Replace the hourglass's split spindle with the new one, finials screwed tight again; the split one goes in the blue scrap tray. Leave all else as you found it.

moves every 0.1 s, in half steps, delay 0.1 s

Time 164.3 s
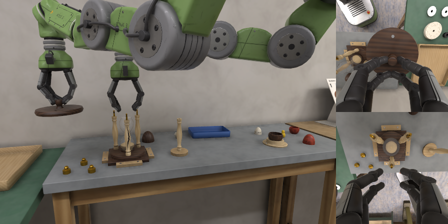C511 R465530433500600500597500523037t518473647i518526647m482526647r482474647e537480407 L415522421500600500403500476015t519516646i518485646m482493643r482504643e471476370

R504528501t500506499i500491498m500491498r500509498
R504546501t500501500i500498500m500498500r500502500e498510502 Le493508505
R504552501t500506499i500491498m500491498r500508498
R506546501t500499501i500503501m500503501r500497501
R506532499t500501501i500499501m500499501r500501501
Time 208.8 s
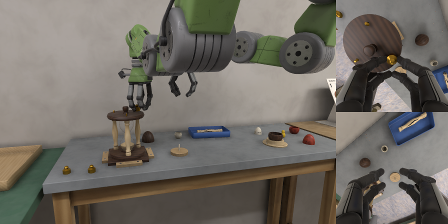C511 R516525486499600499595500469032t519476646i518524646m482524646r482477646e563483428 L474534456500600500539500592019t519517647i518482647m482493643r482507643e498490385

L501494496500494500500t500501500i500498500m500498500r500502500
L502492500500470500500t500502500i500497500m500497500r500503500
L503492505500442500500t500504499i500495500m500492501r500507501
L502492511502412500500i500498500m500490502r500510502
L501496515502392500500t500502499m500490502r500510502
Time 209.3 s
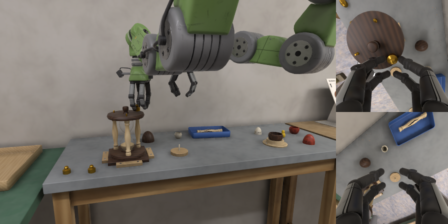C511 R516525486499600500595500469032t519476646i518524646m482524646r482477646e563483428 L474533457500600499512501599027t518521647i518478647m482488644r482512644e498490386

L497498516500382500500m500493502r500507502
L493500513500378500500t500499500m500495502r500505502
L488498512500376500500
L486498510502376500500
L485498505502380500500
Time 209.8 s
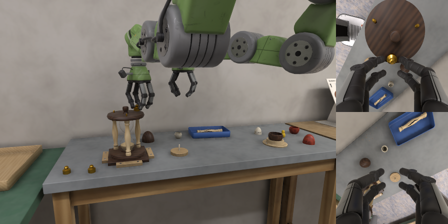C511 R516525486499600500595500469032t519476646i518524646m482524646r482477646e563483428 L472533462500600499419501558028t518522646i518478647m482479647r482521647e497482389

L486500499500384500500t500498500i500504500m500503500r500497500
L487504495500394500500t500495500i500506500m500505500r500495500
L487504495500410500500m500505500r500495500
L493504497500446500500t500495500m500505500r500495500
L496500497t500501500i500501499m500505500r500495500
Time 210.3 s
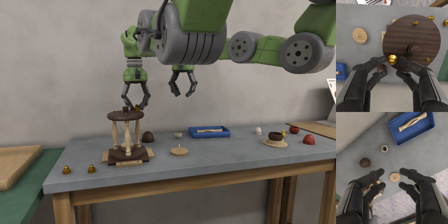C511 R516525486499600500595500469032t519476646i518524646m482524646r482477646e564483428 L468534462501600500404500470021t518518647i518481647m482483647r482517647e495476389

Lt500497499i500508497m500505498r500495498
Lt500493497i500513495m500509496r500491496e498528502
Lt500490496i500517493m500511494r500489494
Li500516494m500509496r500491496e500518502
Lt500490497m500506498
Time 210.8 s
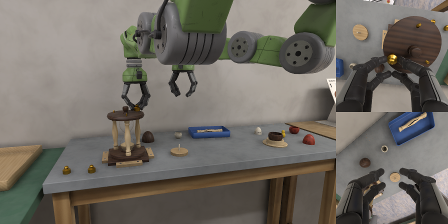C511 R516525486499600499595500469032t519476646i518524646m482524646r482477646e563483428 L468534462500600500405500467018t519517646i518483646m482493643r482507643e495477390

hold
L501498496500504500500
L505498497500528500500
L511498498500558500500
L515498497500588500500
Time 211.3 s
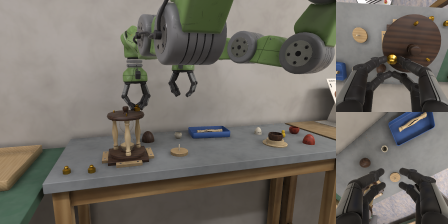C511 R516525486499600499595500469032t519476646i518524646m482524646r482477646e564483428 L469534462500600500402500480018t519517646i518483647m482494643r482507643e495478390

L517498495500608500500
L518498491502620500500
L517498487502624500500
L514498482500624500500
L510500481498624500500
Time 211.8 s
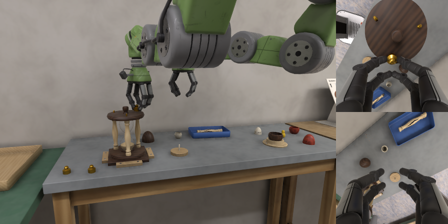C511 R516525486499600499595500469032t519476646i518524646m482524646r482477646e564483428 L473534461500600500430500572018t519517647i518483647m482494643r482507643e497484389

L506500481500620500500
L504498478500616500500
L500498480500606500500
L497500483500590500500t500492497i500512496m500503499r500497499
L498498489500554500500t500497499i500504499m500501500r500499500
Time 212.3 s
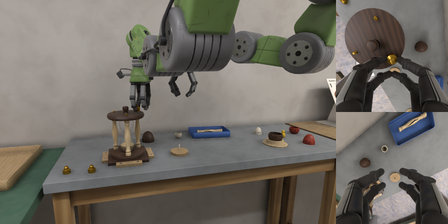C511 R516525486499600499595500469032t519476646i518524646m482524646r482477646e563483428 L474534457500600500524500597018t519517647i518483647m482494643r482507643e498491386

L499498494t500501500i500499500m500499500r500501500
L501496496t500501500i500499500m500499500r500501500
L500494498500494500500t500502500i500498500m500498500r500502500
L502492502500472500500t500502500i500498500m500497500r500503500
L503492507500442500500t500504500i500496500m500493501r500507501
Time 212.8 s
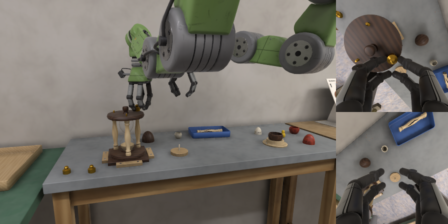C511 R516525486499600499595500469032t519476646i518524646m482524646r482477646e563483428 L474534456500600500536500593023t519519647i518481647m482492643r482509643e498492385

L502494511500412500500t500502500i500497500m500490502r500509502
L499496514500392500500i500499500m500490503r500509503
L497498514500382500500m500492502r500507502
L493498513500378500500m500495501r500505501
L490498512502376500500r500503501
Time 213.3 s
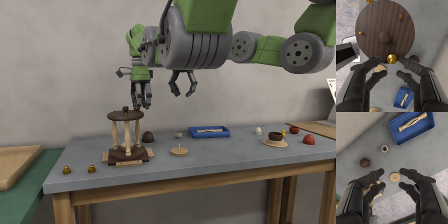C511 R516525486499600500595500469032t519476646i518524646m482524646r482477646e563483428 L474533460500600500452500588028t519522647i518478647m482481646r482519646e498485388

L486498510502376500500
L485500503500378500500
L484500501500384500500t500496499i500504499m500502500r500498500
L484504497500396500500t500494500i500506500m500504501r500495500
L487504495500412500500r500495500
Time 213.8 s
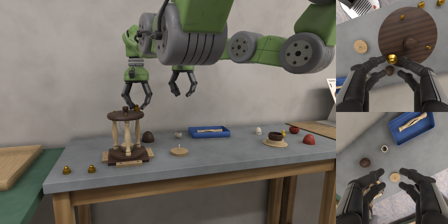C511 R516525486499600500595500469032t519476646i518524646m482524646r482477646e564483428 L470534462500600500400500499024t519520647i518480647m482480646r482521647e496478390

L493504495500446500500t500495500i500501500m500505500r500495500
Lt500500499m500506500r500495500
Lt500495498i500507497m500505498r500496498e500528502
L503500496500504500500t500492497i500513495m500509496r500492496
L507500497500528500500t500488496i500517494m500512494r500489495
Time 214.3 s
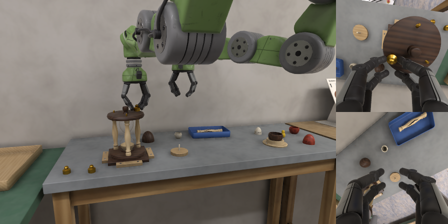C511 R516525486499600500595500469032t519476646i518524646m482524646r482477646e563483428 L468534462500600500405500468020t518517647i518481647m482487646r482513646e495476390

L511500498502558500500t500489496
L515498497502588500500m500505498
L517498495500608500500
L518500491500620500500
L517500487500624500500
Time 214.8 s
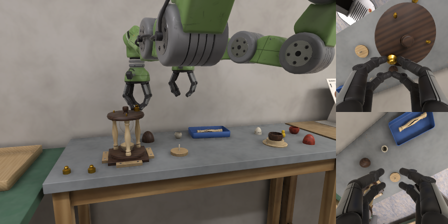C511 R516525486499600499595500469032t519476646i518524646m482524646r482477646e564483428 L471534462500600500406500534018t518516646i518483646m482494643r482507643e496480389

L516500483500624500500
L512500480500624500500
L508500479500620500500
L504500478500616500500
L500500480500606500500
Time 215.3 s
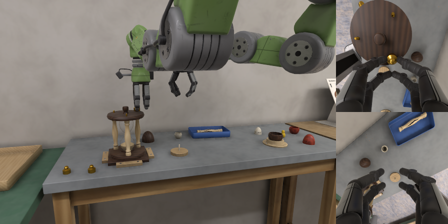C511 R516525486499600499595500469032t519476646i518524646m482524646r482477646e563483428 L474534459500600500488500599018t518517647i518483646m482494643r482507643e498487387

L497498483500588500500t500492497i500511496r500497499
L498498489500552500500t500497499i500504499m500501500r500499500
L499498494500520500500t500501500i500499500m500499500r500501500
Lt500501500i500499500r500501500e494510509
L500494498500496500500t500502500i500498500m500498500r500502500
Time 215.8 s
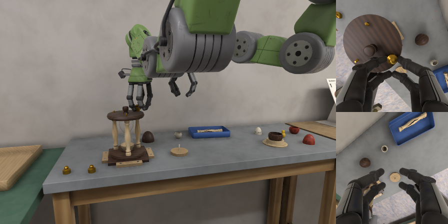C511 R516525486499600499595500469032t519476646i518524646m482524646r482477646e563483428 L474534456500600500539500592020t519518647i518482647m482493643r482508643e498491385

L502492502500472500500t500502500i500498500m500497500r500503500
L503492507500442500500t500504500i500496500m500496500r500504500
Re497498504 L502494511500412500500t500503500i500498500m500494501r500505501e497484516
L499496514500392500500t500501500m500491502r500508502e495480515
L497498514500380500500m500491503r500508503e495478517
